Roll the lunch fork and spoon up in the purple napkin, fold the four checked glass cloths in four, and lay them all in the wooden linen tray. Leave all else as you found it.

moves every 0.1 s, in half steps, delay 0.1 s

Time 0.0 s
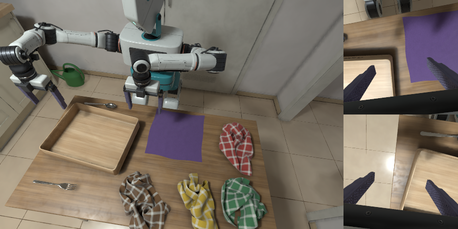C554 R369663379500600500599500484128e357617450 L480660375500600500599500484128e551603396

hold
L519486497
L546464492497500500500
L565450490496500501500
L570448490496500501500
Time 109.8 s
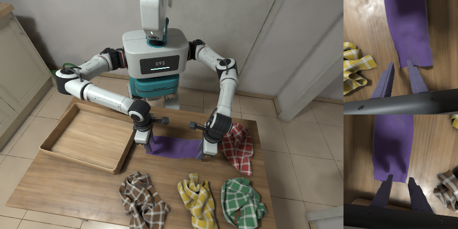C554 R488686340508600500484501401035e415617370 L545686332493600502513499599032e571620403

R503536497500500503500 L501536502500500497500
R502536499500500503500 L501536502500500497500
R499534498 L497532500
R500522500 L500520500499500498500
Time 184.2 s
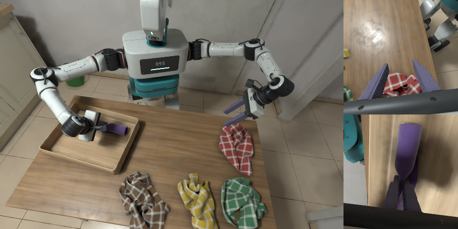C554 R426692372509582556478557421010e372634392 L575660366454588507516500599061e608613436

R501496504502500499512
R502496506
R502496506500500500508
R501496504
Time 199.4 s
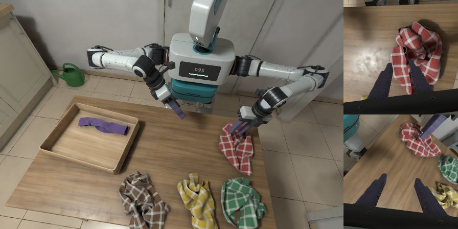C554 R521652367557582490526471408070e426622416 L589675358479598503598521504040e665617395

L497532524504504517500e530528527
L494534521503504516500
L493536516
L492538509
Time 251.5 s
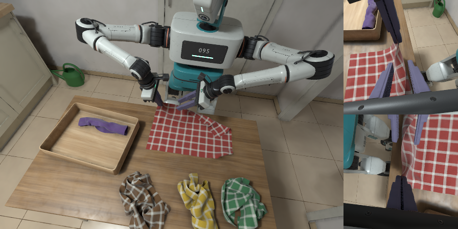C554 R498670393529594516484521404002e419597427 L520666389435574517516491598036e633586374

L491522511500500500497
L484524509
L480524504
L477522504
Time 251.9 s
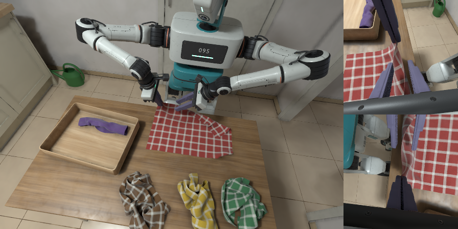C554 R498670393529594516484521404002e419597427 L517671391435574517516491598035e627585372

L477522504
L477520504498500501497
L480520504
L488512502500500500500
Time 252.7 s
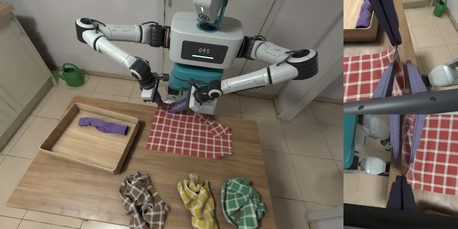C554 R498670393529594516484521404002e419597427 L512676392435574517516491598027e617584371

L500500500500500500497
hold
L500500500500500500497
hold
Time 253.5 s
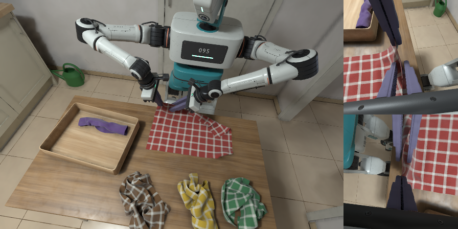C554 R498670393529594516484521404002e419597427 L512676391435574517516491598015e617584371

L500500500500500500497
hold
L500500500500500500497
hold
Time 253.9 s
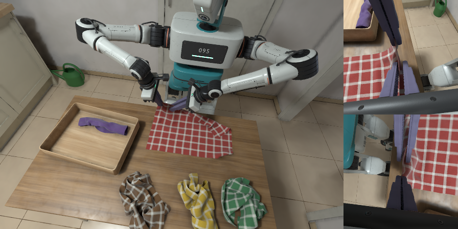C554 R498670393529594516484521404002e419597427 L512676391435574517516491598008e617584371

L500500500500500500497
hold
hold
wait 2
L500500500500500500496
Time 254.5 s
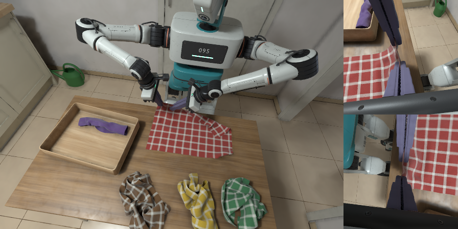C554 R498670393529594516484521404002e419597427 L512676391435574517516491598002e617584371

hold
hold
L500500500500500500509
hold
hold
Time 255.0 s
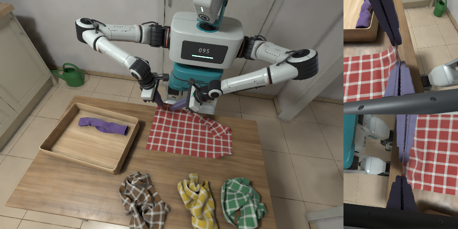C554 R498670393529594516484521404002e419597427 L512676391435574517516491598002e617584371

hold
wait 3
L510498497498500494500
L522496495498502488500
L526496494498502486500
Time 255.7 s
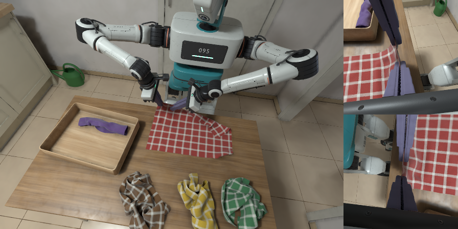C554 R498670393529594516484521404002e419597427 L513675391437576516516492598002e619584371

L529498494498500486500
L530498495497500484500
L530498495497502484500
L530498493498502486500
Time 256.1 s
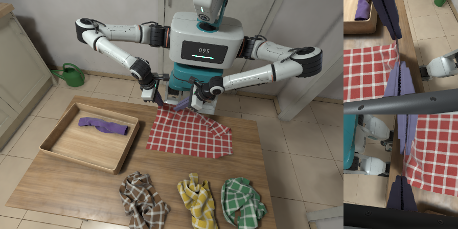C554 R498670393530594516484521404002e419597427 L518674390445582516516492598002e620581372

L530498493501502486500
L532498494501502486500
L532500494501500486500
L532498494501500486500e506488508
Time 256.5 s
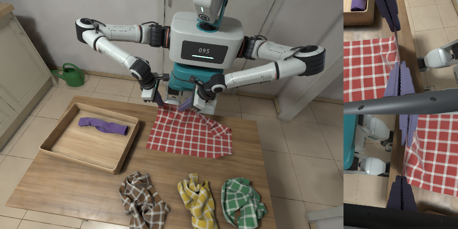C554 R498670393530594516484521404002e419597427 L524674389454587517516490598002e623581373

L532498494501502486500
L530498493501502486500
L530498493500502487500
L532498494500502487500
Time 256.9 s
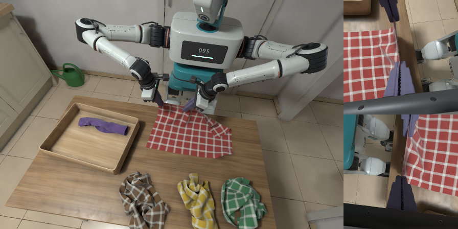C554 R498670393530594516484521404002e419597427 L530673387462591518516488598002e624579374

L530498495501500486500
L520498496
L509500498
hold
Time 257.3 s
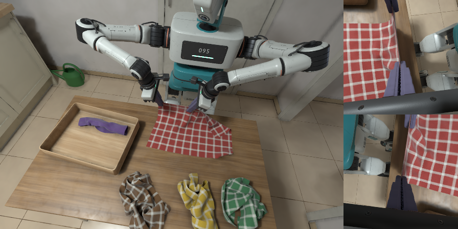C554 R498670393530594516484521404002e419597427 L534672387468593518516486598002e624579375

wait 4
L507502499
L519500497500502497500
L530500495500502494500
L535500494500500494500
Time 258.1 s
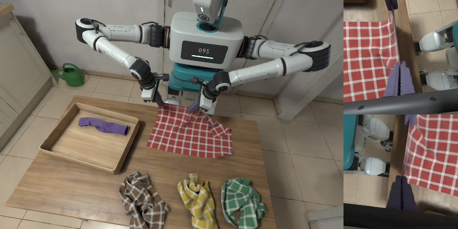C554 R498670393530594516484521404002e419597427 L537672386469593519517486598002e627579375

L536500493502500493500
L536500493501500492500
L537502494499502493509
L536500493500502494500
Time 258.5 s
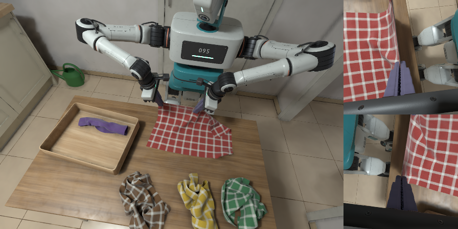C554 R498670393530594516484521404002e419597427 L543672385472594519516485598002e630579376

L538500492502500493500e521496509
L538500492502500493500
L537500494499502493500
L536500493499500493500
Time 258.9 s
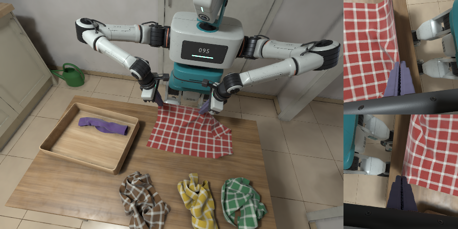C554 R498670393530594516484521404002e419597427 L551672384476595520517484597002e636579379

L535500494500500494500
L536500496502502493500
L536500493502502493500
L536500493500500494500
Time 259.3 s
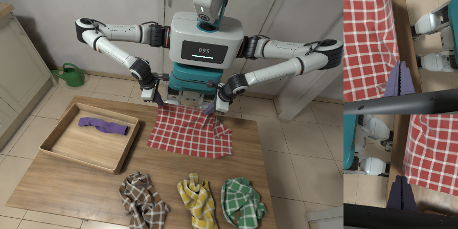C554 R498670393530594516484521404002e419597427 L558672383480596521517482597002e641580380

L536500493499500493500
L536500493501500492500
L536500493
L536500493500502494500e516496513
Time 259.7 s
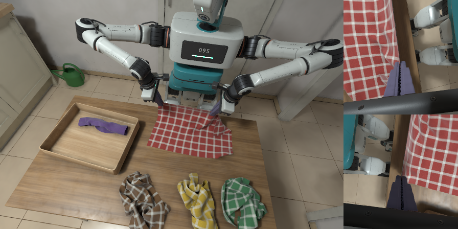C554 R498670393530594516484521404002e419597427 L565671381483596521516481597003e645580383

L537500494501502492500
L535498494
L536500493500500494500
L537500494502502493500
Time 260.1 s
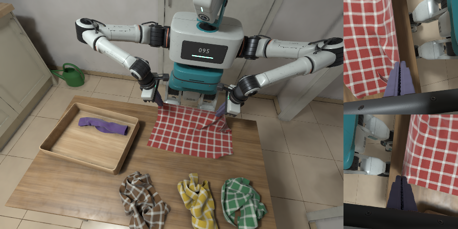C554 R498670393530594516484521404002e419597427 L572671380486597522516480597002e649580385

L535500494502502493500
L522500495500500494500
hold
hold
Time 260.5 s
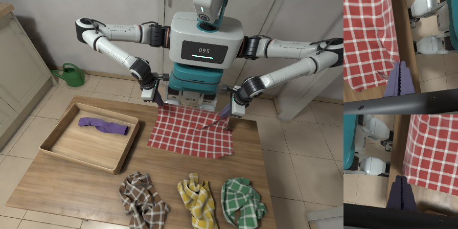C554 R498670393530594516484521404002e419597427 L576671379489597523516479596002e651581386

hold
hold
hold
hold
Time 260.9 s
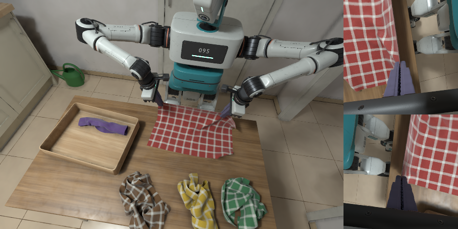C554 R498670393530594516484521404002e419597427 L576671379489597523516479596002e651581386

hold
hold
hold
hold
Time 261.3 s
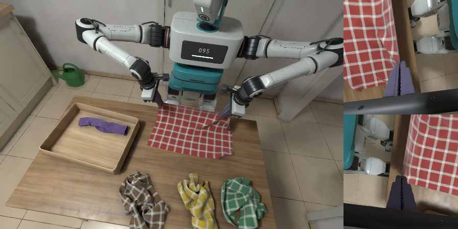C554 R498670393530594516484521404002e419597427 L576671379489597523516479596002e651581386

hold
hold
hold
hold
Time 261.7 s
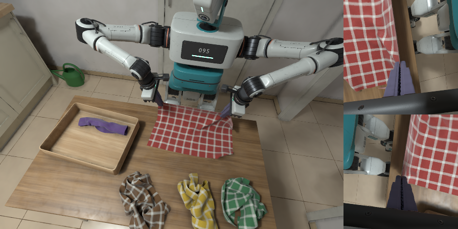C554 R498670393530594516484521404002e419597427 L576671379489597523516479596002e651581386

hold
hold
hold
hold
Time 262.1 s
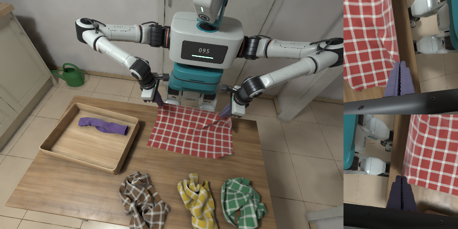C554 R498670393530594516484521404002e419597427 L576671379489597523516479596002e651581386

hold
hold
L514500498
L526500496e525514510
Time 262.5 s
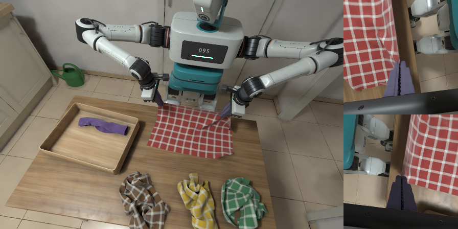C554 R498670393530594516484521404002e419597427 L577671379489597523516479596003e652581387

L530500495e532522512
L532500494e529520512
L532500494
L532500494
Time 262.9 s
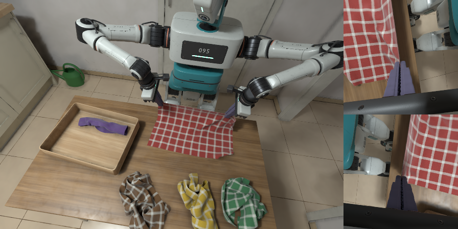C554 R498670393530594516484521404002e419597427 L583670378489597523516479597002e658585390

L532502494
L530500495
L530500495
L532500494e520518514
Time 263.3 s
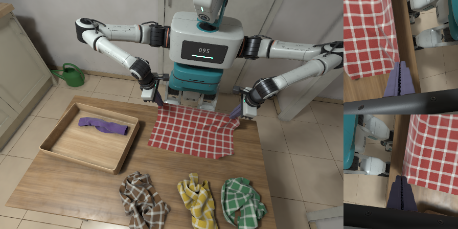C554 R498670393530594516484521404002e419597427 L589670378489597523516479596003e663587393

L532500494e524522516
L529500494e519520513
L520500496
hold
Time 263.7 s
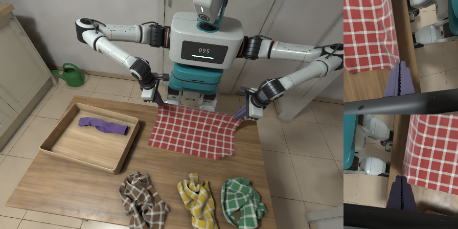C554 R498670393530594516484521404002e419597427 L594670377489597523516479596002e667591396

hold
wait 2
L503502497499500498492
hold
hold
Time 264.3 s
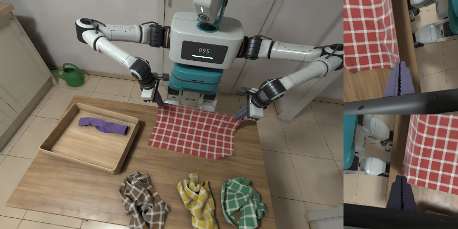C554 R498670393530594516484521404002e419597427 L594670377489597522516479597002e667591396

hold
hold
R493480482497500503500 L499480480497500500500
R490460464495500504500 L493460461494500502500
R489454457495500507500e514470486 L492452457494500502500
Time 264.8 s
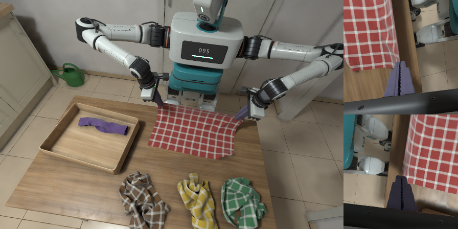C554 R498666389529595514484519403002e420596426 L593666373488597521516481597002e666590396

R488454455495500507500e517468486 L492452454494500502500
R489452457494500505500 L492452454493500501500
R489452457494498505500 L491452455493500501500
R489452457494498505500 L491452455494498502500
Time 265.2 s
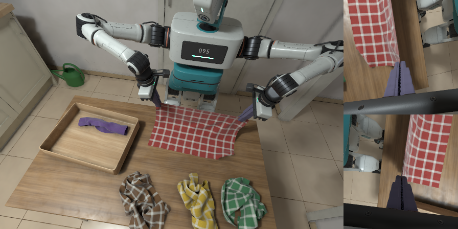C554 R496656379525596510484514402002e424590423 L591656363486598516517486598002e663586394

R488454455494500505500 L491454455494498502500
R488452455495500504500 L491454455493500501500
R489452457494500502500 L491452455493500501500e477474491
R489454457494500502500 L491452455493500501500
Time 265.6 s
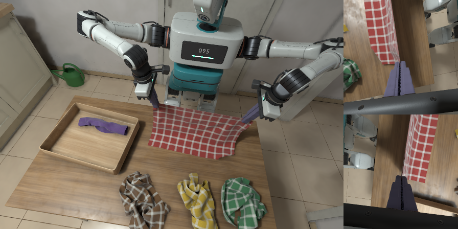C554 R493645370523597506484510402002e427586420 L589645354484598512516490598002e658582392

R489454457494500502500 L491454455493500501500
R489454457494500502500 L491454455494500500500
R489454457494500502500 L490454454494500500500
R488454458494500502500e522476489 L491454455493500501500
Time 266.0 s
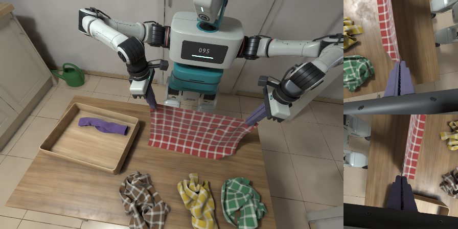C554 R491635360522598503484506402002e431582416 L586635344484598508516494598002e652578389

R486454456493502501500 L489456457493500501500
R485456455493502501500 L488456455493500501500
R484462453494500502500 L485460455494500500500
R481468453 L484466453
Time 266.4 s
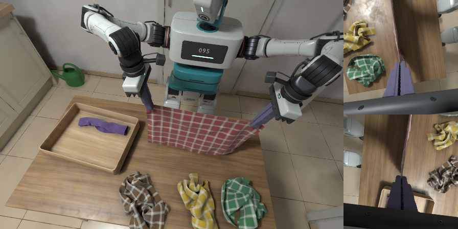C554 R488625350521598498483502401002e436578413 L584625334483598504517499599002e644575385

R480472452497500503500 L483472452497498500500e452486483
R478482450 L480482449
R477490449 L480490449497500500500
R479500447 L480500446
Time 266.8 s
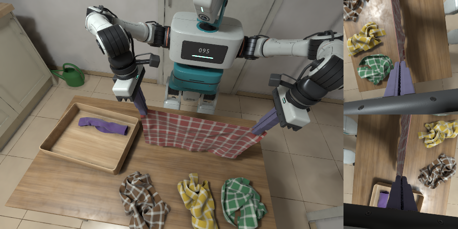C554 R484621339521598498484501401002e443577407 L579621323483598504516499599002e632574380

R480506452 L483506449
R487506469 L490506469
hold
hold
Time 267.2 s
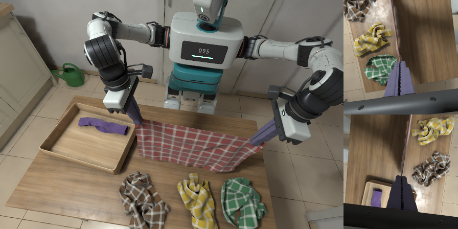C554 R481622332521598498484501401002e447579402 L577622316483598503516499599002e625576376

hold
hold
hold
hold
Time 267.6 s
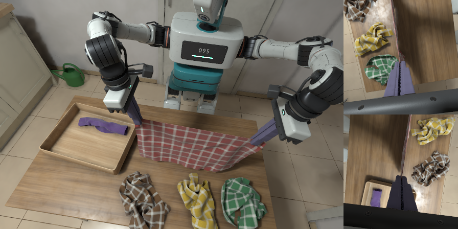C554 R481622332520598497483500401002e447579403 L577622316483598503516500599002e625576377

hold
hold
hold
hold
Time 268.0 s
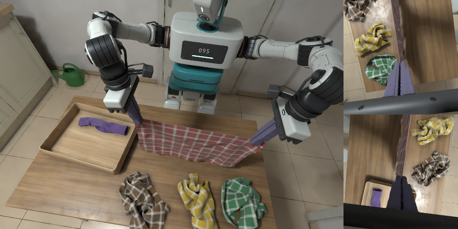C554 R481622332520598497483500401002e447579403 L577622316483598503516500599002e625576377

hold
hold
hold
hold
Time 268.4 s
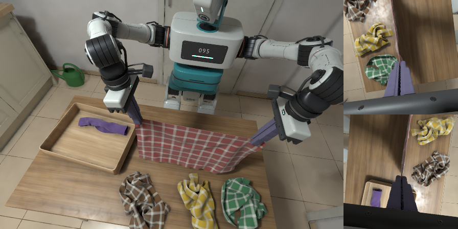C554 R481622332520598497483500401002e447579403 L577621316483598503516500599002e625576377

hold
hold
hold
hold
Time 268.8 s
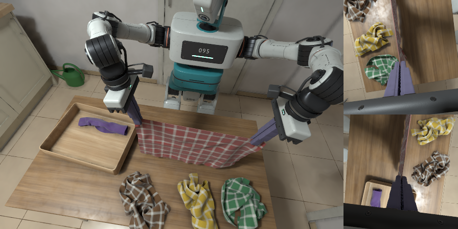C554 R481622332520598497483500401002e447579403 L577621316483598503516500599002e625576377

hold
hold
hold
hold
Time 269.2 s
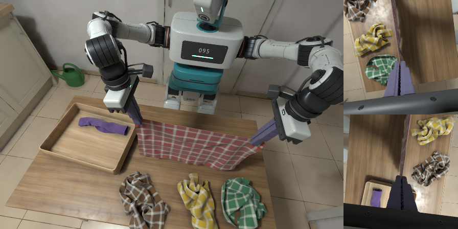C554 R481622332520598497483500401002e447579403 L577621316483598503516500599002e625576377

hold
hold
hold
hold
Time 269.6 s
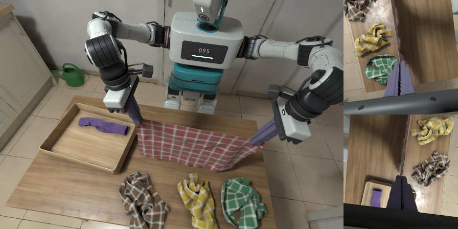C554 R481622332520598497483500401002e447579403 L577621316483598503516500599002e625576377

hold
hold
hold
hold
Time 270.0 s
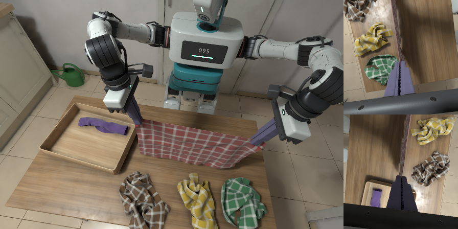C554 R481622332520598497483500401002e447579403 L577621316483598503516500599002e625576377

hold
hold
hold
hold
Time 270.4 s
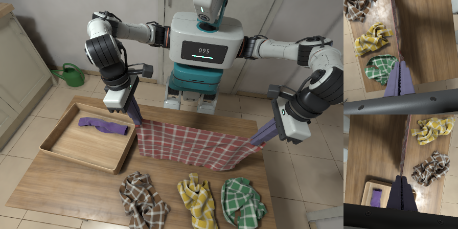C554 R481622332520598497483500401002e447579403 L577621316483598503516500599002e625576377

hold
hold
hold
hold
